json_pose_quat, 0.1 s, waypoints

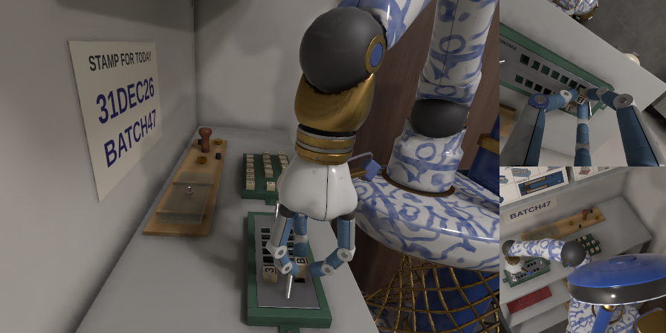R 408 333 54, 1 0 -100, -1 100 0, 17, tips 0 -17 146, 14 8 146, -14 8 146. Base. Camera 492 611 307, -3 -91 -40, -100 0 5
{"arm": {"position": [0.408, 0.333, 0.054], "rotation": [0.003, -0.003, 1.000, 0.000], "gripper": 0.017, "thumb": [0.000, -0.017, 0.146], "index": [0.014, 0.008, 0.146], "middle": [-0.014, 0.008, 0.146]}, "base": [0.000, 0.000, 0.000]}

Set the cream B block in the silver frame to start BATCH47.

{"arm": {"position": [0.409, 0.332, 0.053], "rotation": [0.000, 0.000, 1.000, 0.000], "gripper": 0.003, "thumb": [0.000, -0.014, 0.146], "index": [0.010, 0.006, 0.145], "middle": [-0.011, 0.005, 0.145]}, "base": [0.000, 0.001, -0.001]}
